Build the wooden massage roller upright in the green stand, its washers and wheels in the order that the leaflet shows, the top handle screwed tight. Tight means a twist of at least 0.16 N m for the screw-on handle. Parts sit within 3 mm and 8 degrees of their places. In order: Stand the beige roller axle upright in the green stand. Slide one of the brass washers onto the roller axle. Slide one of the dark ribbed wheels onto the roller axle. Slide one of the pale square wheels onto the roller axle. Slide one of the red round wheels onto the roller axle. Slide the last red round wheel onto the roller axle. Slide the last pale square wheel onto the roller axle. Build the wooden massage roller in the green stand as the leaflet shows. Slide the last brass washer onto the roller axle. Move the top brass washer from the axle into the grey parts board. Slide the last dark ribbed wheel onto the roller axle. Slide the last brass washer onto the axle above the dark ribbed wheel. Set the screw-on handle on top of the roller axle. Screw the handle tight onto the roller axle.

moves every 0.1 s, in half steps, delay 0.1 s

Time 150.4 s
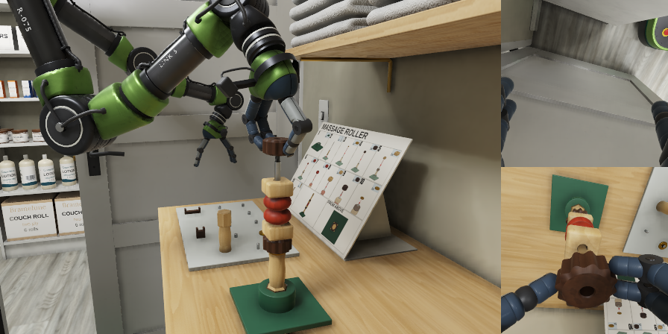C512 R510523389510599513449494586041t500471629i512529630m488529630e423512409 L466565581500600500411500454126t500575645i512426647m488426647e410479549

R498544501
R498542501
R496534499
R496522499
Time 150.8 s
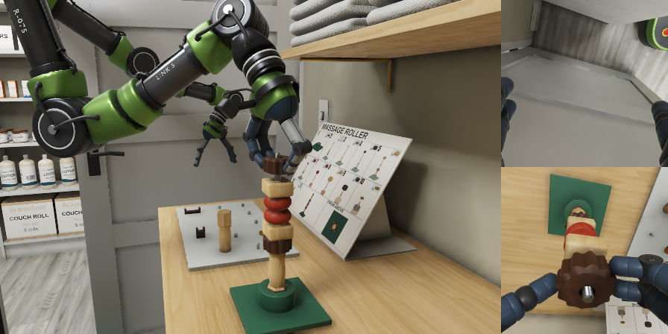C512 R510531389510599513449494586041t500471629i512529630m488529630e420513410 L466565581500600500411500454126t500575645i512426647m488426647e410479549

hold
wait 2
Rt500504499m500496499
R498496501t500501500i500499500m500499500
R498494501t500499500i500501500m500501500
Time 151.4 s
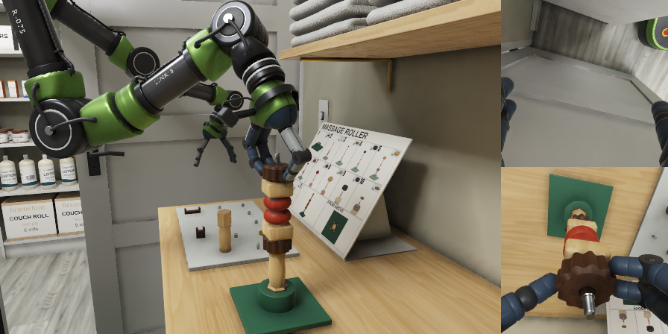C512 R510533389510599513449494586041t500471629i512529630m488529630e418514410 L466565581500600500411500454126t500575645i512426647m488426647e410478549

R494490498t500498500i500502500m500502500
R480482490t500497501i500504502m500503502
R462474481t500496503i500505504m500504504
R437466481t500495505i500505505m500505505
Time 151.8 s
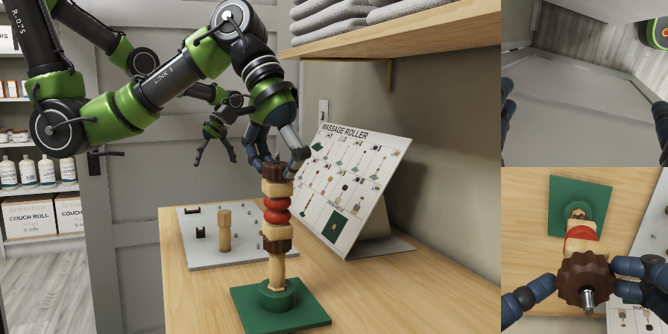C512 R509532388510599513449494586045t500469629i512531631m488531631e418514410 L466565581500600500411500454126t500575645i512426647m488426647e410478549

R418464490500498500500i500503503m500503503
R411484532499496502500
R415508576498494501500
R424530614497492503500
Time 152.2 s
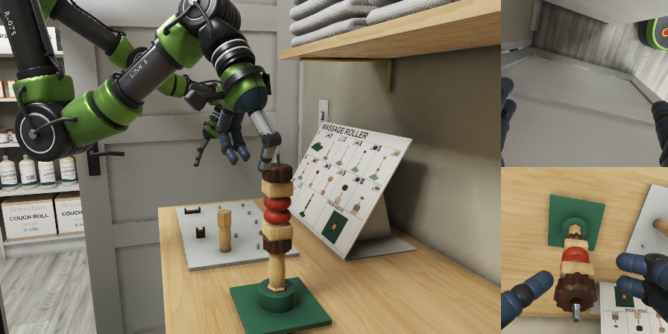C512 R497527387510599513449494586055t500464634i512536635m488536635e410515411 L466565581500600500411500454126t500575645i512426647m488426647e410479549

R431540631498492501500
R450546638499492502500
R470548641499490502500
R499552643499490504500
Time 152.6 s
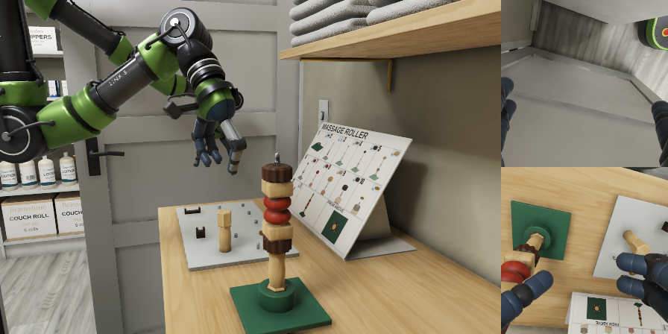C512 R486533409509599511445496583055t500463634i512536635m488536635e394517414 L465565581500600500411500454126t500575645i512426647m488426647e411478549

R523554643499490504500
R549554640501492502500
R563552635501492502500
R568552622502492501500
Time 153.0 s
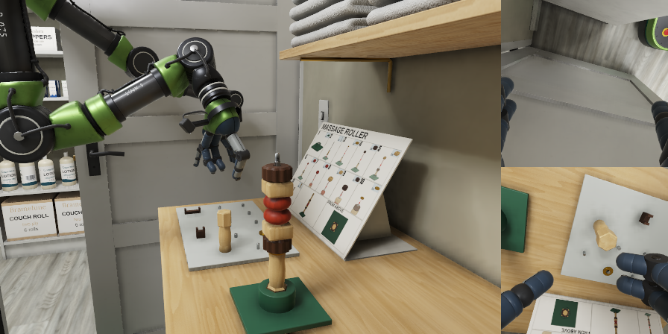C512 R488542433506599510440496580055t500463634i512536635m488536635e398517414 L465565581500600500411500454126t500575645i512426647m488426647e411478549

R566554609500492500500
R558564592500494500500
R547572579
R537584562502496501500
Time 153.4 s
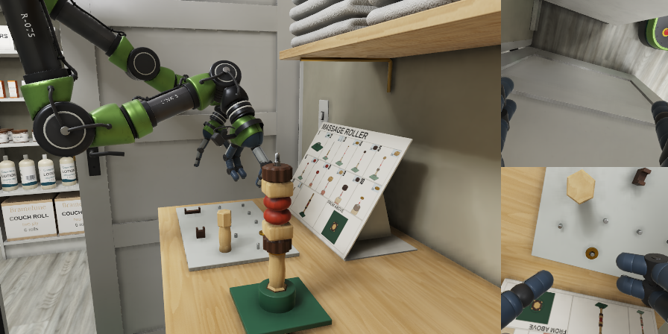C512 R499552453505599509437496577055t500463634i512536635m488536635e411515422 L466565581500600500411500454126t500575645i512426647m488426647e410479549

R529588547
R519586530
R512572518
R504548507
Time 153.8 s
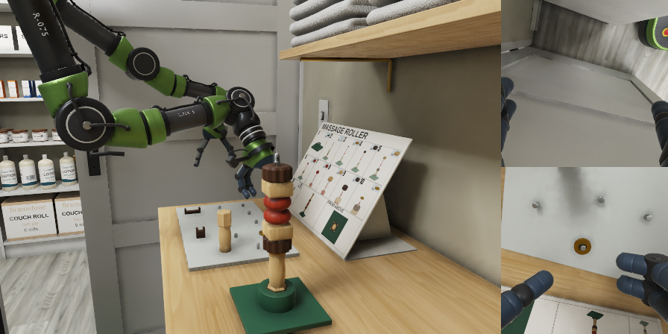C512 R505567462504599509435495576055t500463634i512536635m488536635e417513426 L466565581500600500411500454126t500575645i512426647m488426647e410479549

hold
hold
hold
hold
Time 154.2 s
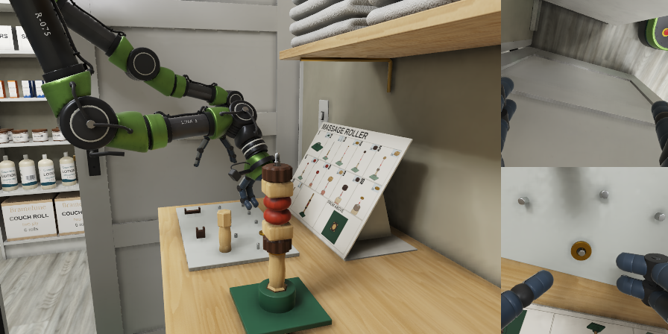C512 R506574464504599510435495576055t500463634i512536635m488536635e417513427 L466565581500600500411500454126t500575645i512426647m488426647e410479549

hold
R501498498
R502500499
hold
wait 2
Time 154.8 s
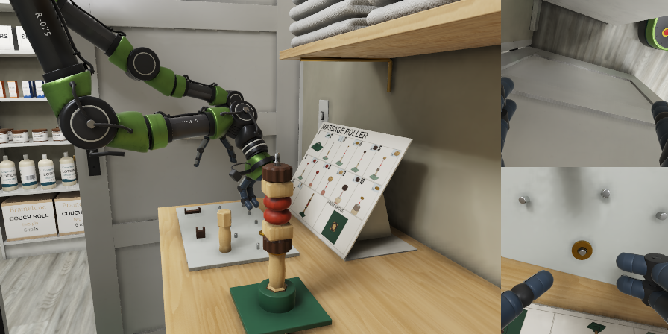C512 R506574463504599510435495576055t500463634i512536635m488536635e418513427 L466565581500600500411500454126t500575645i512426647m488426647e410479549

R498520499t500504495i500496495m500496495
R499544502t500505495i500495495m500495495
R501562504i500495496m500495496
R502568507t500504499i500496499m500496499
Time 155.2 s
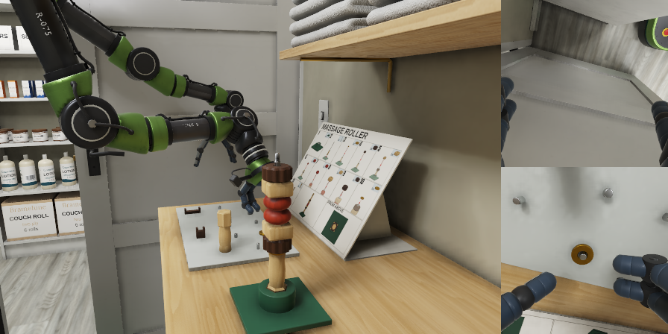C512 R506578464504599510435495576047t500468630i512531631m488532631e418513427 L466565581500600500411500454126t500575645i512426647m488426647e410479549

R501562504t500502500i500499500m500498500
R499550502t500503499i500498500m500498500
R499528502t500503500i500497500m500497500
Rt500502499i500499499m500498499
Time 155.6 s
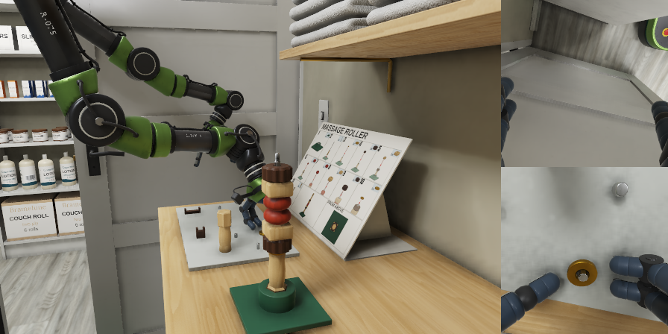C512 R507589465504599510435495576041t500471629i512529630m488529631e421512429 L466565581500600500411500454126t500575645i512426647m488426647e410479549

Rt500504499i500497499m500497499
R496506499t500506499i500496499m500496499
Rt500505499
Rt500501502i500497501m500497501
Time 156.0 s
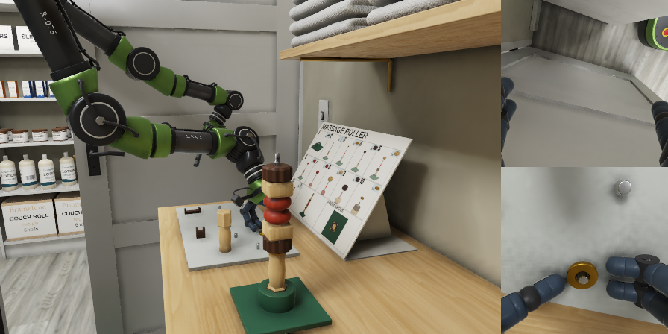C512 R507589465505599510435496576032t500476627i512525630m488525630e421512429 L465565581500600500411500454126t500575645i512426647m488426647e410479549

Rt500502502i500496501m500496501
Ri500496501m500496501
Rt500503502i500495500m500495500
Rt500503501i500495500m500495500
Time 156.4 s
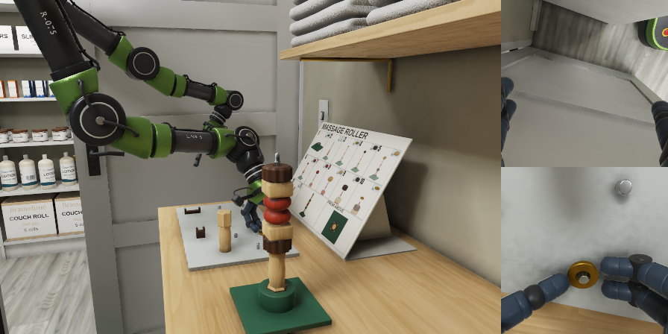C512 R507589465505599510435496576025t500479628i512521630m488521631e421512429 L465565581500600500411500454126t500575645i512426647m488426647e410479549

Rt500503501i500495500m500495500
Rt500503501i500495500m500495500
Rt500501501i500495500m500495500
Ri500499499m500499499
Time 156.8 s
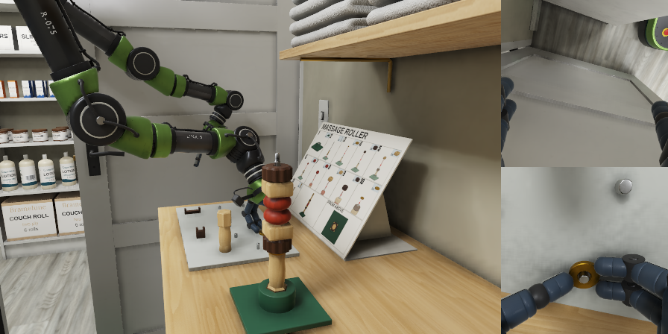C512 R507589465505599510435496576017t500482628i512516631m488516631e421512429 L465565581500600500411500454126t500575645i512426647m488426647e410478549

Rt500502499i500498498m500498498
R496502499
R496488499
R496470499
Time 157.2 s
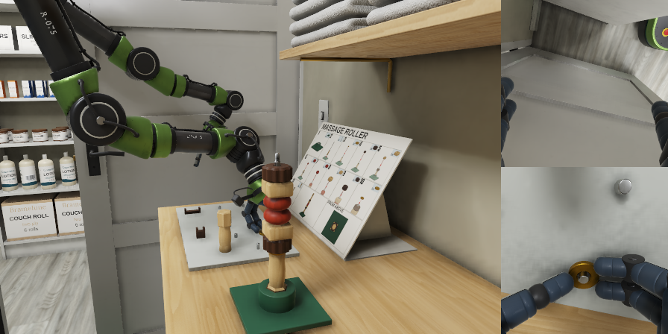C512 R507589465505599510435496576017t500482628i512516630m488516631e421512429 L466565581500600500411500454126t500575645i512426647m488426647e410478549

R497444497m500497499
R496420491t500503499i500497499
R498396468498500499500m500497499
R501380444
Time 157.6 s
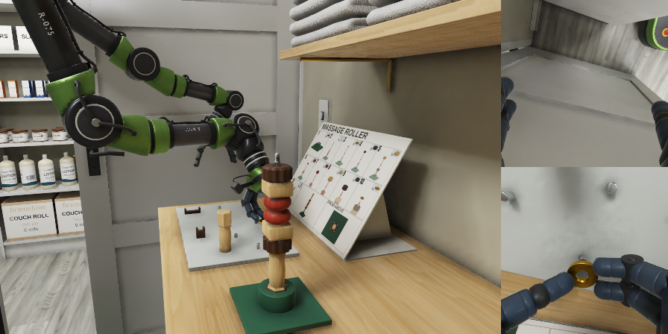C512 R507579464505599510435495576015t500482628i512515630m488515630e419513428 L466565581500600500411500454126t500575645i512426647m488426647e410479549

R501374419498500499500t500504498
R503374405499500498500
R501378397497500497500
R502378395
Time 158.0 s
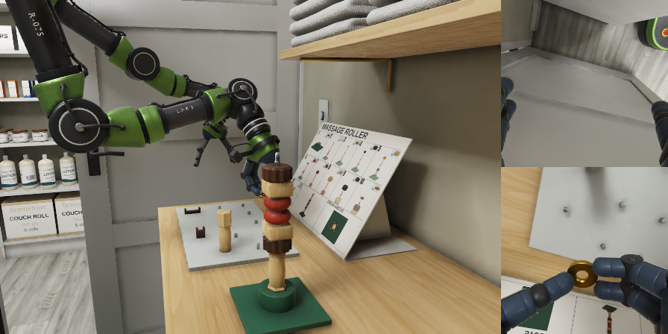C512 R508558451506599509435497576015t500483628i512515630m488515630e415514423 L466565581500600500411500454126t500575645i512426647m488426647e410479549

R502378395494500498500
R501378397
R502382399496500499500
R502388399496500499500
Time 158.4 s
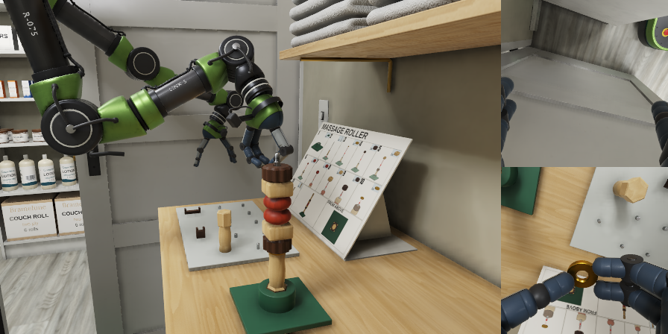C512 R508537433507599507435499576015t500483628i512515630m488515630e415514420 L466565581500600500411500454126t500575645i512426647m488426647e410479549

R502402399
R501416399496500499500
R501436397496502499500
R502452395497502497500
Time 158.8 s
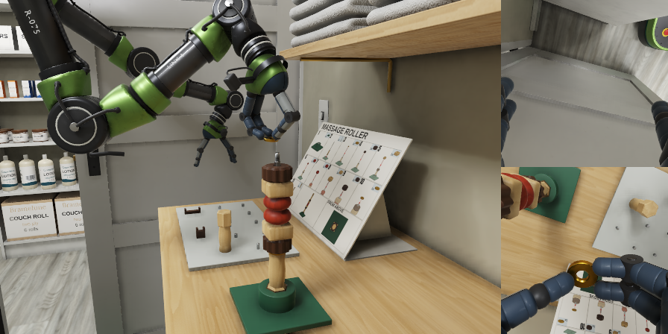C512 R509520415508600506435501576015t500483628i512515630m488515630e421513417 L466565581500600500411500454126t500575645i512426647m488426647e410479549

R500468394497500497500
R499482396496500499500
R500492409496500499500
R500500425
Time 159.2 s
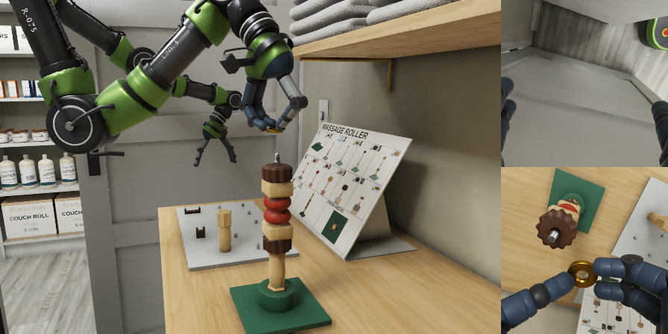C512 R509515397509600504435502576015t500483628i512515630m488515630e424512413 L466565581500600500411500454126t500575645i512426647m488426647e410479549

R499502452
hold
hold
hold
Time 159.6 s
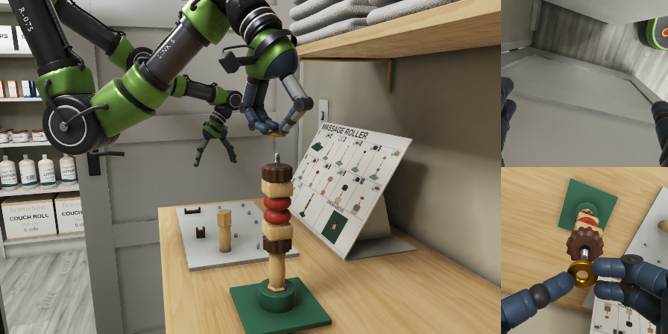C512 R510516389509600503435503576015t500483628i512515630m488515630e424512410 L466565581500600500411500454126t500575645i512426647m488426647e410479549

hold
hold
hold
R496498501
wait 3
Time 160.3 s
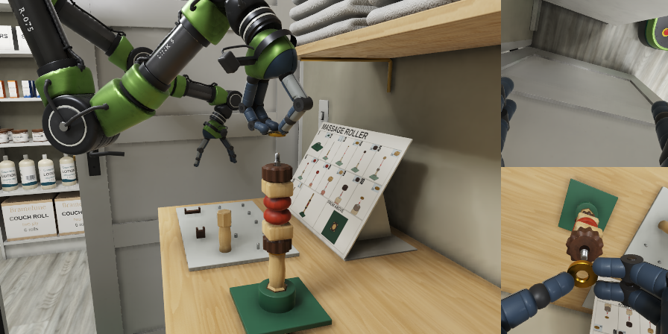C512 R509516389509600503435503576015t500483628i512515630m488515630e424512410 L466565581500600500411500454126t500575645i512426647m488426647e410479549

R499508502499500498500
R499518502
R499528502
R498532501
R498534501
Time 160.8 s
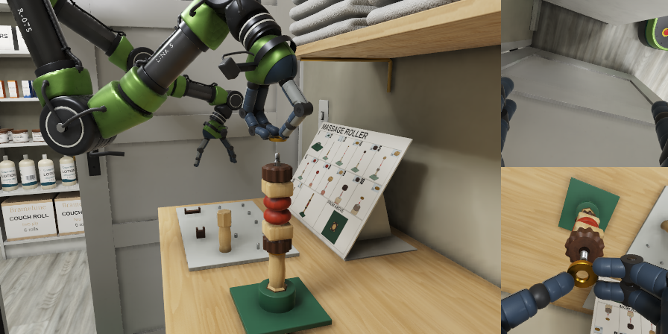C512 R510518389510599503436504576015t500483628i512515630m488515630e422513410 L466565581500600500411500454126t500575645i512426647m488426647e410479549

R498532499
R498532499
R496532499
R496522501
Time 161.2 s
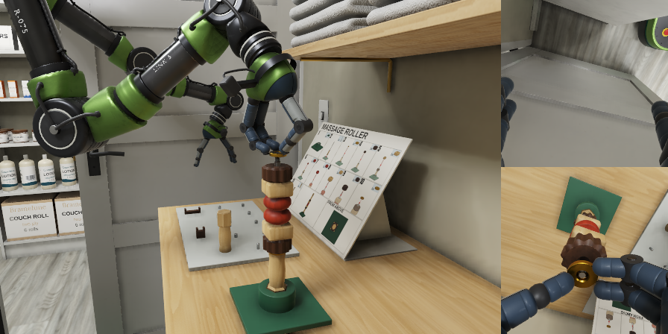C512 R510524389510599503435504576015t500483628i512515630m488515630e419514411 L466565581500600500411500454126t500575645i512426647m488426647e410479549

hold
hold
hold
hold
R498496499i500498500m500498499
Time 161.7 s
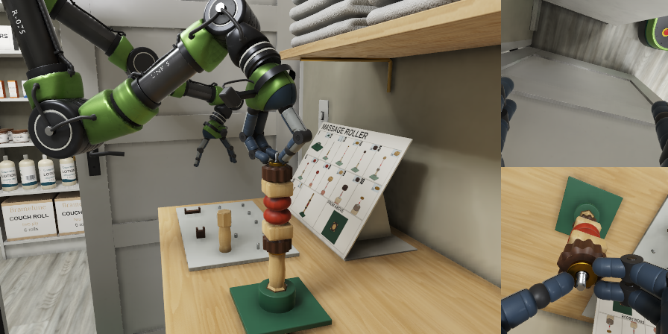C512 R510527390510599503436505576015t500483628i512515630m488515630e417514411 L466565581500600500411500454126t500575645i512426647m488426647e410478549

Rt500501499i500499500m500499500
R498494499t500499500i500501500m500501500
R496490499t500497500i500502500m500502500
R496474501t500496501i500504500m500504500
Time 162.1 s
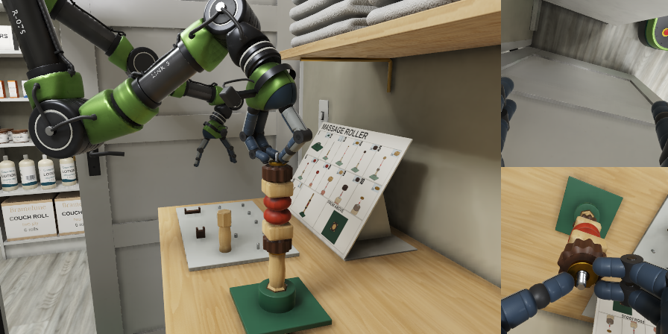C512 R510527389510599503436505576016t500482628i512515630m488515630e417514411 L466565581500600500411500454126t500575645i512426647m488426647e410478549

R488460507501502498500t500489501i500512500m500512500
R465466530505506497500t500490501i500512500m500513500
R437488556510510494500t500492500
R413520578515512492500t500496500
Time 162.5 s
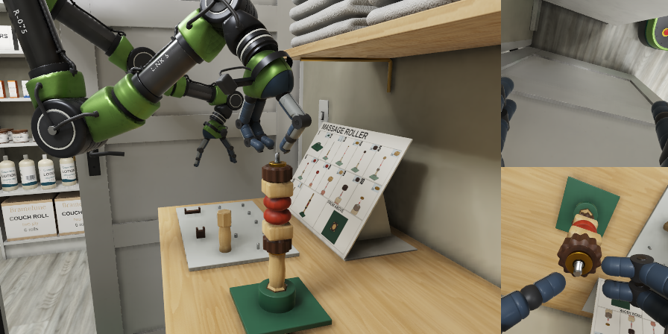C512 R508522391511599503437505577034t500473629i512525630m488525631e418514411 L466565581500600500411500454126t500575645i512426647m488426647e410478549

R397544590515514490500i500502500
R393556597518516488500
R394558602518516488500
R400556608520516489500
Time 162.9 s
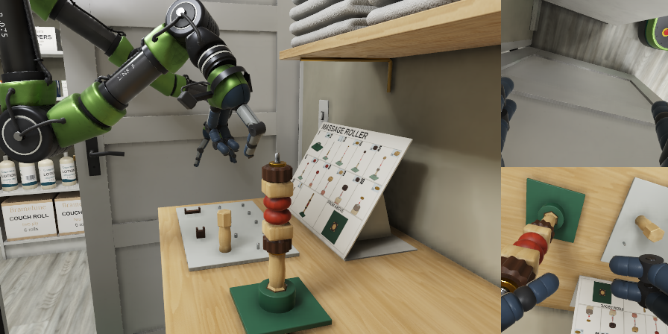C512 R492528406518598510443501582043t500470629i512529630m488530630e397517414 L466565581500600500411500454126t500575645i512426647m488426647e410479549

R412554611520516489500
R438556607517514490500
R468562597513510491500
R496574578509506496500
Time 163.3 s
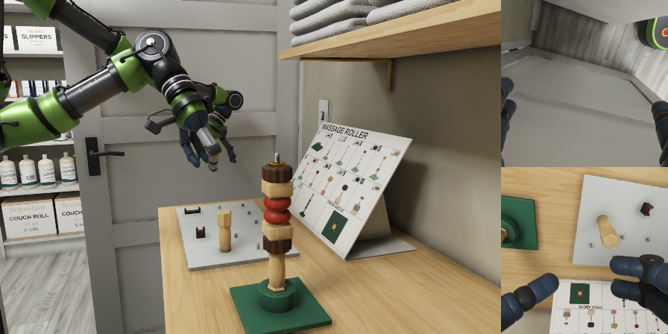C512 R477537425526595518452496587043t500469629i512529630m488530630e376514408 L465565581500600500411500454126t500575645i512426647m488426647e411478549

R513584558507504498500
R519582538
R518570526
R509544513
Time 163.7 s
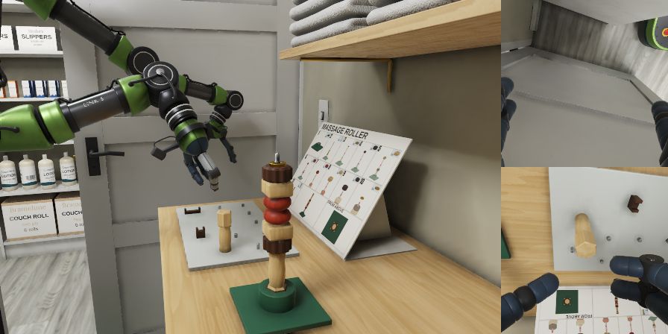C512 R478551437529593521455494589043t500469629i512529630m488530630e377514405 L466565581500600500411500454126t500575645i512426647m488426647e411478549

R503520505
hold
hold
hold
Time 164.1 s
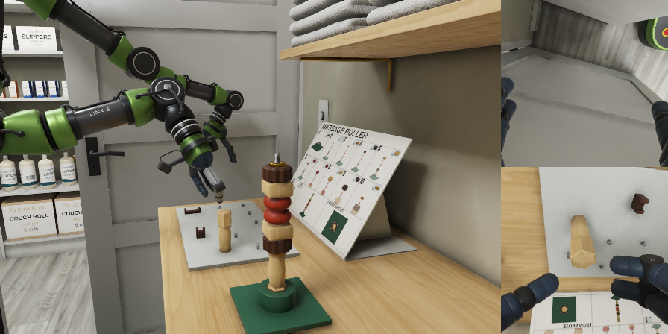C512 R479557439529593521454494589043t500469629i512529630m488530630e378514405 L466565581500600500411500454126t500575645i512426647m488426647e411478549

hold
hold
R499500498
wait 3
R505518503500498500500
R512540508
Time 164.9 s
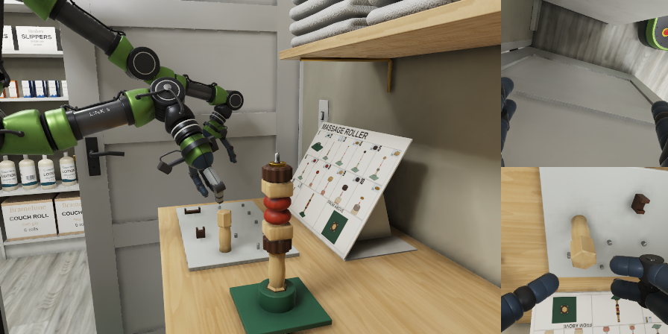C512 R480557439529593522454494589043t500469629i512529630m488530630e378514405 L465565581500600500411500454126t500575645i512426647m488426647e411478549

R518558511500498500500
R520562512500498500500
R517556513
R514544510
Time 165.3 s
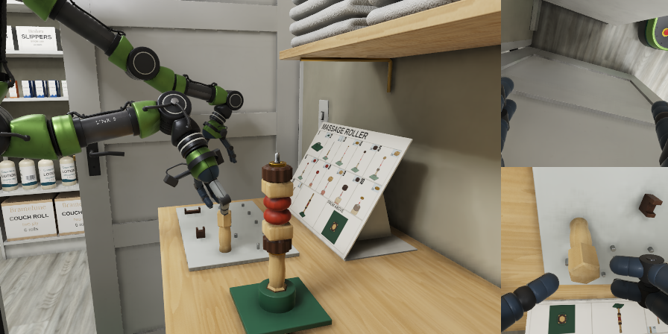C512 R482566440528593522453494588043t500469629i512529630m488530630e380515406 L465565581500600500411500454126t500575645i512426647m488426647e411478549

R507526506
hold
R500502500
hold
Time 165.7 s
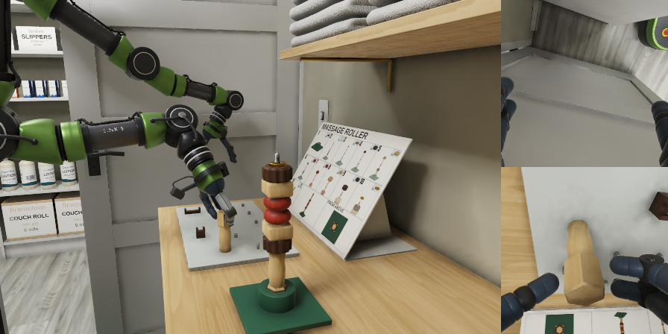C512 R484572442528593522453494588043t500469629i512529630m488530630e382515407 L466565581500600500411500454126t500575645i512426647m488426647e411478549

hold
R498500499t500504500i500496500m500496500
R498502499t500505500i500495500m500495500
Ri500495500m500495500
Rt500505500i500495500m500495500
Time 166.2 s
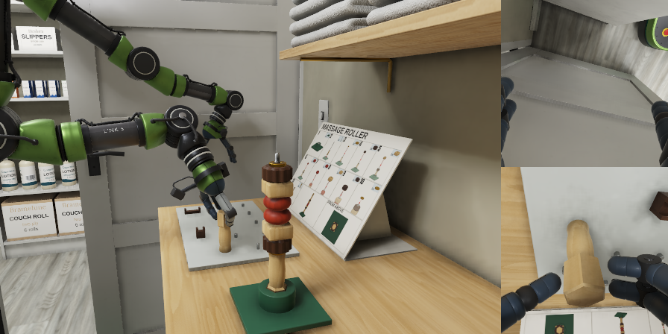C512 R485572442528593522453494588037t500472629i512527630m488527630e383515407 L465565581500600500411500454126t500575645i512426647m488426647e411478549

Rt500504500i500495500m500495500
Rt500505500i500495500m500495500
Rt500505500i500495500m500495500
R499496498t500501500i500499500m500499500
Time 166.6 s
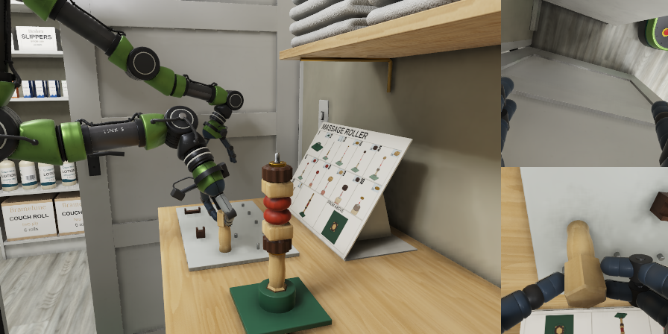C512 R485572442528593522453494588027t500477629i512521631m488521631e383515407 L465565581500600500411500454126t500575645i512426647m488426647e411478549

R499484498t500504498i500497499m500497499
R499468498t500507495i500495497m500495497
R499442498t500509495i500494497m500494497
R500418494501496498500i500493497m500493497
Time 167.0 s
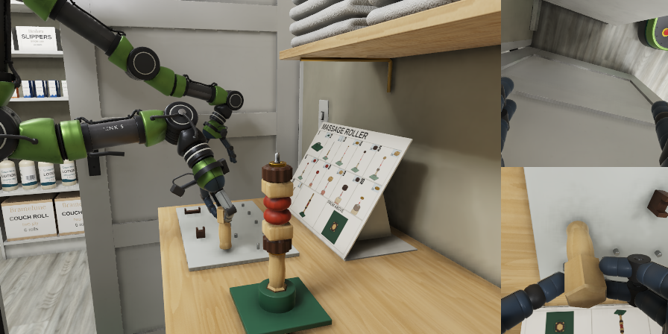C512 R485569442528593522453494588025t500479629i512521630m488521630e382515407 L466565581500600500411500454126t500575645i512426647m488426647e411478549

R508392479500488500500
R517374461500478500500
R527364445500470500500
R530362434500464500500t500507498m500495498
